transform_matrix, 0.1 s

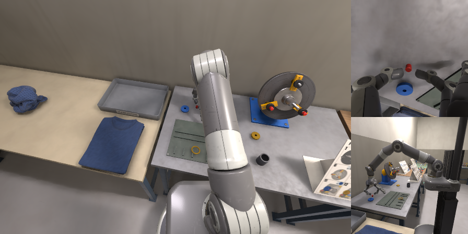R 698 10 885, -6 13 -99, -93 -37 0, 25, tips 0 -25 158, 30 124 157, 0 23 160, -30 124 157. Base. Head 0 54. Camera 13 157 1694, 59 0 -81, 0 -100 0
matrix: 0.363 -0.930 -0.055 0.698 -0.921 -0.367 0.127 0.010 -0.138 0.005 -0.990 0.885; gripper: 0.025; thumb: 0.000 -0.025 0.158; index: 0.030 0.124 0.157; middle: 0.000 0.023 0.160; ring: -0.030 0.124 0.157
base: 0.000 0.000 0.000
head: -0.001 0.940

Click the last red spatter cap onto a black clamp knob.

matrix: 0.364 -0.930 -0.053 0.698 -0.921 -0.367 0.126 0.010 -0.137 0.003 -0.991 0.870; gripper: 0.030; thumb: 0.000 -0.028 0.158; middle: 0.000 0.025 0.160; ring: -0.030 0.124 0.158
